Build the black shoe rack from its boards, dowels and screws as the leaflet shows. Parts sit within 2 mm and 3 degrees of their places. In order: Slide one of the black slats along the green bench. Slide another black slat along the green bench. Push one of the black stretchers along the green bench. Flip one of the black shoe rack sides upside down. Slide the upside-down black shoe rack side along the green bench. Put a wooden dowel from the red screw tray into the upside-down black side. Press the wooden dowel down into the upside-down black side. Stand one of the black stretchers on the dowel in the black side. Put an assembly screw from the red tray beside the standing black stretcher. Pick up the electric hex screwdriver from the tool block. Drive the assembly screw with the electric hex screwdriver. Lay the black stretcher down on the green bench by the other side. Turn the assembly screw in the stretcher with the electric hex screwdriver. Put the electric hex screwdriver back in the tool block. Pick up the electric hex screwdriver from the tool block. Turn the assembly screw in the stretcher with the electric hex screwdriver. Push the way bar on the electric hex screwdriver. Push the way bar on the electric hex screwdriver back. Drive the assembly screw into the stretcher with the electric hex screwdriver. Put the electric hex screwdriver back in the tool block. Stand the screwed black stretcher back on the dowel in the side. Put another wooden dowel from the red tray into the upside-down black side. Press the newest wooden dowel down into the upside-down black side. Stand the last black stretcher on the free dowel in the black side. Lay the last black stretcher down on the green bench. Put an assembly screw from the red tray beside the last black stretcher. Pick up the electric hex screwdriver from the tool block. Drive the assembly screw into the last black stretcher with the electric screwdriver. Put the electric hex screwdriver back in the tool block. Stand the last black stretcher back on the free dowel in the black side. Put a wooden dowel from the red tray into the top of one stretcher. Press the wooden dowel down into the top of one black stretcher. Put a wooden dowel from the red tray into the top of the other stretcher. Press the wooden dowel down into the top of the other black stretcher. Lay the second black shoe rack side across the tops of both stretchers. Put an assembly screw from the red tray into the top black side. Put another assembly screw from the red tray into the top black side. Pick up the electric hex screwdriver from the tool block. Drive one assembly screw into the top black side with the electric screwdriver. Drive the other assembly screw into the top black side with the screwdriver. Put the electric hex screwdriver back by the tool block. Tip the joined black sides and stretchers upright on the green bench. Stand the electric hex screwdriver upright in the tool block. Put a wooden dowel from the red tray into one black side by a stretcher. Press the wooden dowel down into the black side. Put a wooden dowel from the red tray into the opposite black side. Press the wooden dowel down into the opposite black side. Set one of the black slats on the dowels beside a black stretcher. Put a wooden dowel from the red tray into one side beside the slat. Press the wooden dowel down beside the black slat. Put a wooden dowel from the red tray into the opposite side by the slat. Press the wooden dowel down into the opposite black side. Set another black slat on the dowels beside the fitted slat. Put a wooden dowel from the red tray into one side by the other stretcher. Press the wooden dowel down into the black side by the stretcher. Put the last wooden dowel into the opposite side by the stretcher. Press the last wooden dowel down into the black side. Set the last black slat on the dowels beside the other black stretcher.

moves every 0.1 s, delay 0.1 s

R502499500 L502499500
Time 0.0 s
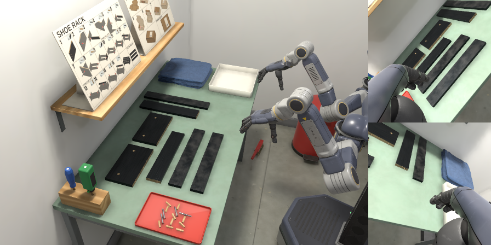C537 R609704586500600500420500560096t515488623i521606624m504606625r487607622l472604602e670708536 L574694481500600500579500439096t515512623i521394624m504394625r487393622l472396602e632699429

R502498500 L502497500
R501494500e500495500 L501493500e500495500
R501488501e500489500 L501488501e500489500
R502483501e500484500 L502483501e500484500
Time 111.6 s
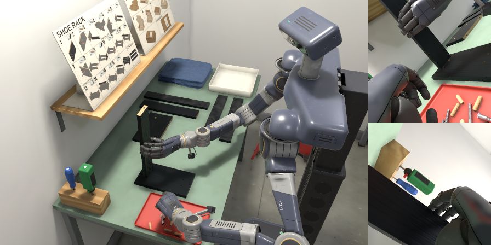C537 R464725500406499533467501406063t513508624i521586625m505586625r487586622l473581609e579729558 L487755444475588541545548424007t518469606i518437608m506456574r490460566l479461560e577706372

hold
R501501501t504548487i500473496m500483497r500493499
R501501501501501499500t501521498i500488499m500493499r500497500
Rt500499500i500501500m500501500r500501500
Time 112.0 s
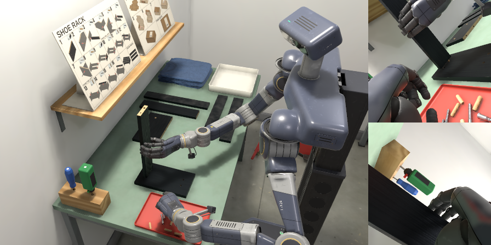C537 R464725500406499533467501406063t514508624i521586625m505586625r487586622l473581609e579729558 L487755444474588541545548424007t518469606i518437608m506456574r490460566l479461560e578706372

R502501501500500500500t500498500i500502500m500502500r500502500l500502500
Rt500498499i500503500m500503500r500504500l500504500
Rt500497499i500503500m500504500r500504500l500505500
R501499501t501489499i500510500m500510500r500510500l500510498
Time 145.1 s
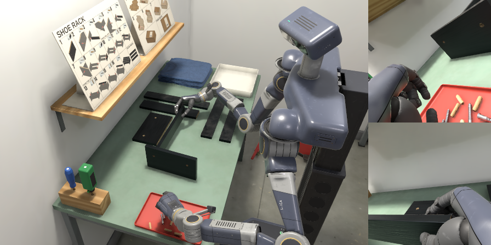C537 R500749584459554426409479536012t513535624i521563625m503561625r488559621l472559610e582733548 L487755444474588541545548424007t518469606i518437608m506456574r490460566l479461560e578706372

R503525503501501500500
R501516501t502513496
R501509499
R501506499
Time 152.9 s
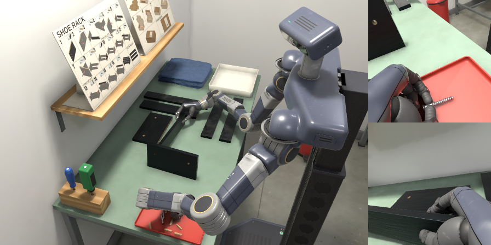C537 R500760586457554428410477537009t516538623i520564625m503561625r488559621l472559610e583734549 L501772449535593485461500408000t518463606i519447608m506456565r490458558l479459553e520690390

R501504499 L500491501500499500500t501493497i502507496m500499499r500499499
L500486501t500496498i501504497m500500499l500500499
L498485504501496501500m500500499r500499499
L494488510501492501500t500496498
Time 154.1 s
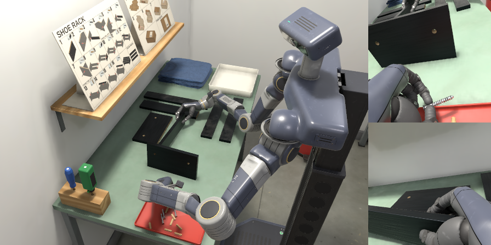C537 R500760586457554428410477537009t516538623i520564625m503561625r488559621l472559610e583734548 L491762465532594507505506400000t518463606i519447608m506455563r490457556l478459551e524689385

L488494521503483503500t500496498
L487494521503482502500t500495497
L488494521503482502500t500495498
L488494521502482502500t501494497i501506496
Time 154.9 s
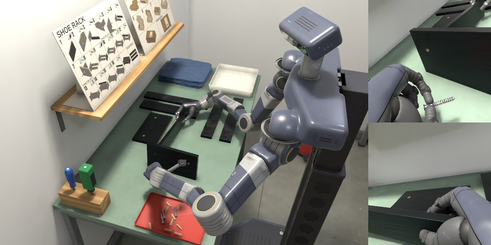C537 R500760586457554428410477537009t516538623i520564625m503561625r488559621l472559610e583734549 L479757484516595528555515418000t518463606i521447608m506455563r490457556l478459551e520683386

L491495524503483501500t500496498i500505497
L490494523503483502500t500495498e463424574
Rt500541475m502482490r500493497 L486491521503483503500
L485492518503482503500t501494497i502506496e489475553
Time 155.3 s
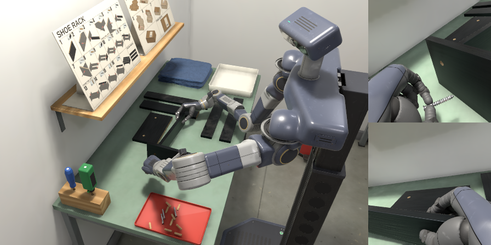C537 R500760586457554428410477537009t516538623i520564625m503561625r488559621l472559610e583734549 L474755494507593535574519435000t518463606i519447608m506455563r490457556l478459551e505657408

L488494517502484502500t501493496i502508495e494492536
L491496514501487502500t501491496i502509494e496499526
L493497511502490502500t500492496i499508495e498499517
L495499507502494501500t500495498i498505497r500500499l500499499
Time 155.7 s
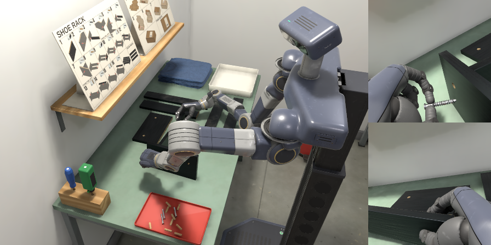C537 R500760586457554428410478537009t516538623i520564625m506561625r487558621l472559610e583733548 L467752502494592539586524455000t518464606i522447608m506455563r490457556l478459551e502650425

L497499504502497500500i501504497
L499499502501498500500
hold
hold
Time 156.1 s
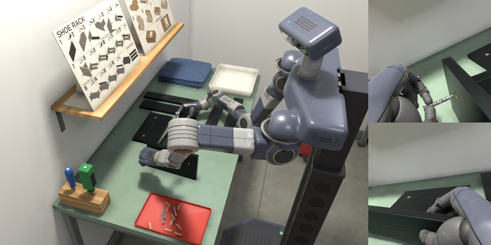C537 R500760586457554428410478537009t516538623i520564625m506561625r487558621l472559610e583734548 L465752504491591540589526462000t518463606i519447608m506455563r490457555l478458550e502650428

hold
hold
hold
hold
hold
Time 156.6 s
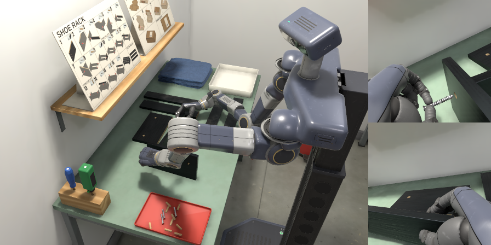C537 R501760586457554428410478537009t516538623i520564625m506561625r487559621l472559610e583734548 L465751504491591540589526462000t518463606i519447608m506455563r490457555l478458550e502650428

L501500500501501503500
L501499500501501505500e499511491
L502499500502502507500e499517485
L501500500502502509500e500523480
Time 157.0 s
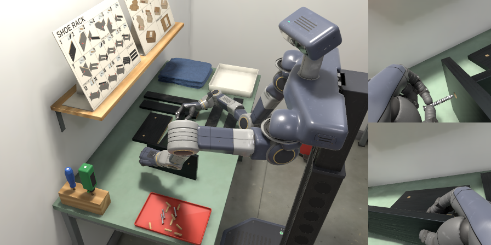C537 R500760586457554428410477537009t516538623i520564625m506561625r487559621l472559610e583734548 L466751504488590541587530461000t518463606i519447608m506455563r490457555l478458550e502652426

L501500500503502511500e501527479
L501499500503502511500e502528480
L501499500503502510500e504527481
L501500500502502509500e505526482
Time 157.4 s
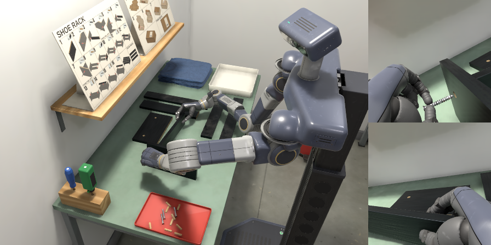C537 R500760586457554428410478537009t516538623i520564625m506561625r487559621l472559610e583734548 L465751504476586545580544460000t518463606i519447608m506455563r490457555l478458550e502663418

L501500500502501507500e505522486
L500500500502501505500e504516491
L500500500501500503500
L501499500500500501500
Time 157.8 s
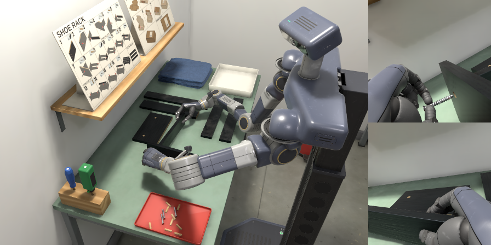C537 R500760586457554428410477537009t516538623i520564625m506561625r487559621l472559610e583733548 L465751504468582548574553459000t518463606i519447608m506455563r490457555l478458550e504672412

hold
hold
L500500500
hold
L501500501e501504498
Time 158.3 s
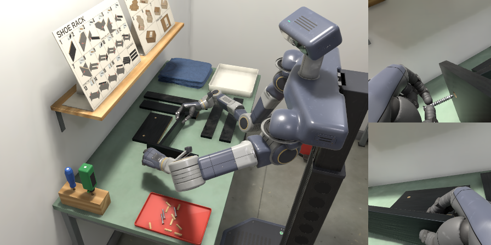C537 R500760586457554428410477537009t516538623i520564625m506561625r487559621l472559610e583733548 L465751504467581548574554459000t518463606i519447608m506455563r490457555l478458550e504672411

L501501502e502507496
L501501503e502508497
L502500504e502509498
L502500505e502509498
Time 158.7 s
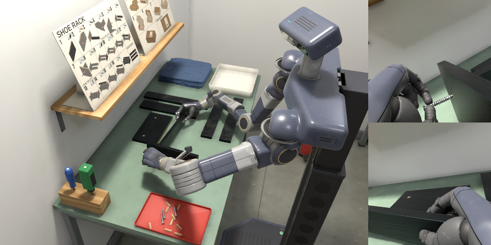C537 R500760586457554428410477537009t516538623i520564625m506561625r487559621l472559610e583734548 L465751505467581548574554459000t518463606i519447608m506455563r490457555l478458550e505674410

L503500505e502509499
L503500506e501507501
L505500507i501506496e501508501
L505501508t502494497i502508495l500500501e501509502
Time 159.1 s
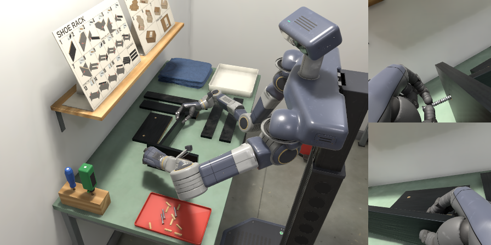C537 R500760586457554428410477537009t516538623i520563625m506561625r487559621l472559610e583733548 L465751507467581548574554460000t516463606i519447608m506455563r490457555l478458550e506678409

L506501509t503493496i502509494e500506504
R501500500500500500500m499481490r502492496 L501499499500500500500t504491496i502510493e500498499
hold
L500499498
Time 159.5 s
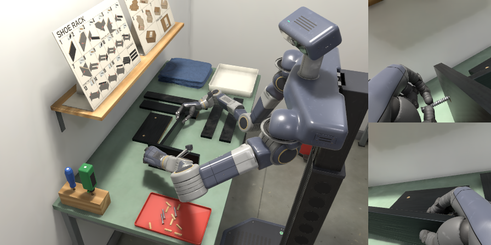C537 R501760587457554428410477537009t515538623i520563625m503561625r487559621l472559610e583733549 L466751507467581548574554460000t516463606i519447608m506455563r490457555l478458551e506679409

Rm503484491 Li502509494
hold
hold
L502500500t502495498i501506496m500499499l501500499
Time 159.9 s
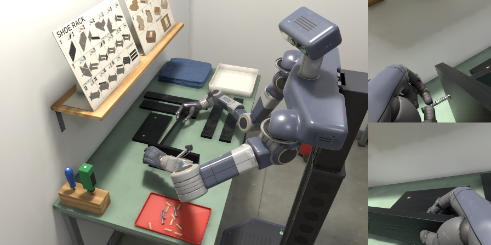C537 R501760586457554427410477537009t515538623i520564625m501561625r488559621l472559610e583733549 L466751507467581548574554460000t517463606i519447608m506455563r490457555l478458551e506679409

L502500501500501500500t503496499i501505497e501504499
L503500503e502507498
L503500504e503508497
L504499505t502495498i501506496m500501501l500500501e502508500
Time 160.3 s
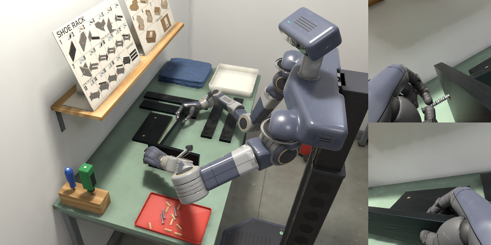C537 R501760587457554428410477537009t515538623i520564625m501561625r488559621l472559610e583734549 L466751507467581548574554459000t517463606i519447608m506454562r490457555l478458550e507680408

L505500507t502494497i501507495
L506500507t503492496i502508494
R501499500500500500500 L501499500500500500500t503491496i502509494
Rt502542475m504483491r500493497 L501499499t504490495i502510493
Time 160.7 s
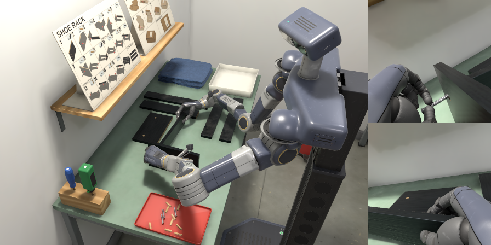C537 R501760587457554428410477537009t514538623i520564625m501561625r488559620l472559610e583734549 L466752508467581548574554460000t516463606i519447608m506455563r490457555l478458551e507682408

hold
hold
Rm500481490
hold
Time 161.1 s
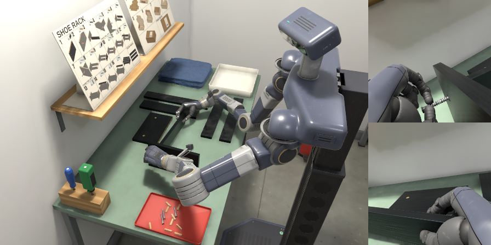C537 R501760587457554428410477537009t515538624i520563625m506561625r487559621l472559610e583734549 L466752508467581548574554459000t517463606i520447608m506455563r490457555l478458551e507682408

Lt503491496
L501499499500499501500t503496499i500506496m500499499l500500499
L502499498499498502500i500505497
L503499498499497504500
L503498499498496506500l501500500e501509504
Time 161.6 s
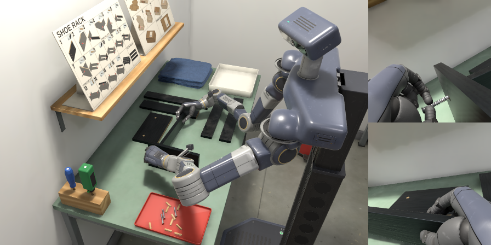C537 R501760587457554428410477537009t515538624i520563625m505561625r487559621l472559610e583734549 L467751508465581547574555460000t518464606i519447608m506454562r490457555l478458550e507682408

L503498499498495506500m500501501e503514503
L502498499498495505500
L502498499499495505500e504514502
L502498499499496505500e506517500
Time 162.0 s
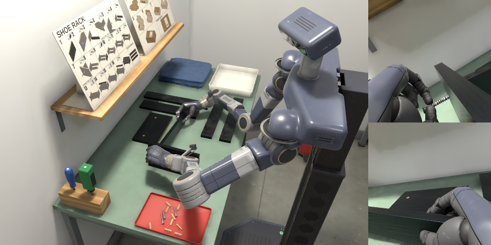C537 R501760587457554428410477537009t515538624i520563625m505561625r487559621l472559610e582734549 L467751507455579542572560464000t518464607i519447608m506455563r490457555l478458550e508686409

Rt503542475 L503500499499497503500
L502500501e504510500
L502499503e504509500
L502500504
